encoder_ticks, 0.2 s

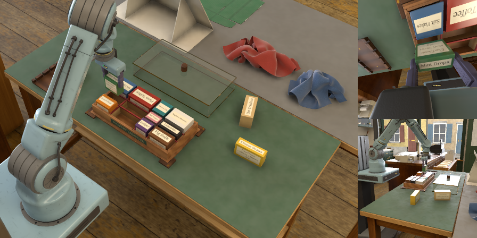R joints 1 36 32 113 -41 45 40, 489 175 132, 0 0 -100, -4 -100 0, 60. Torso joints 583. Base. Camera -266 -661 1219, 53 37 -76, 60 -80 3
2064,2454,2411,3338,1578,2563,2501,60,583,0,0,2048

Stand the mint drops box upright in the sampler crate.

2066,2460,2412,3348,1567,2549,2501,51,583,0,0,2048
